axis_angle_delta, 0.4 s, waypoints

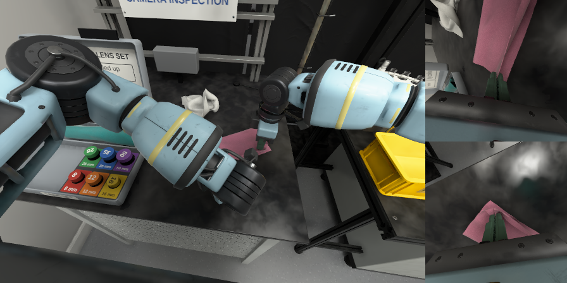R 577 -91 22, -1 -1 -100, -99 14 1, 2. L 459 67 27, 55 39 -74, -60 -43 -67, 2. Base. Head 8 50. Camera 206 11 458, 64 9 -77, 14 -99 0

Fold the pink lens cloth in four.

right position: -0.1 0.0 -0.2; gripper: 0.0
left position: -0.1 -0.1 -0.2; rotation: 0.95 0.32 0.04 0.1; gripper: 0.0
base: 0.0 0.0 0.0
